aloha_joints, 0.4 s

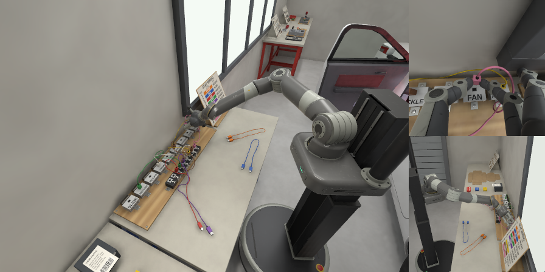R joints 78 85 64 94 52 -50 -1, 697 -446 122, 61 -43 -67, -50 -86 10, 12, tips 0 -20 175, 30 94 176, 0 15 177, -30 95 176. Torso joints 894. Base. Camera 528 639 951, 4 -76 -65, -100 -4 -1
[1.361, 1.479, 1.119, 1.634, 0.906, -0.870, -0.017, 0.08, 0.000, -0.020, 0.175, 0.030, 0.094, 0.176, 0.000, 0.015, 0.177, -0.030, 0.095, 0.176, 0.894, 0.000, 0.000, 0.000]

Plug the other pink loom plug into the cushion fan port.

[1.351, 1.532, 1.103, 1.610, 0.815, -0.866, 0.027, 0.00, 0.000, -0.011, 0.172, 0.030, 0.094, 0.176, 0.000, 0.002, 0.172, -0.030, 0.094, 0.176, 0.894, 0.000, 0.000, 0.000]
